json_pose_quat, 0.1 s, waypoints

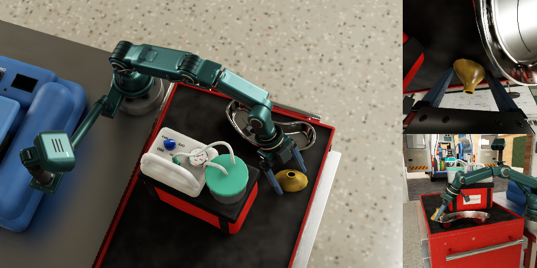R 500 -140 15, 44 -24 -86, 46 89 -1, 74. Camera 595 -683 1589, -21 34 -92, 93 35 -8
{"arm": {"position": [0.500, -0.140, 0.015], "rotation": [0.252, 0.229, 0.938, -0.064], "gripper": 0.074}}

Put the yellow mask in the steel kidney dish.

{"arm": {"position": [0.500, -0.140, 0.033], "rotation": [0.253, 0.227, 0.938, -0.062], "gripper": 0.068}}
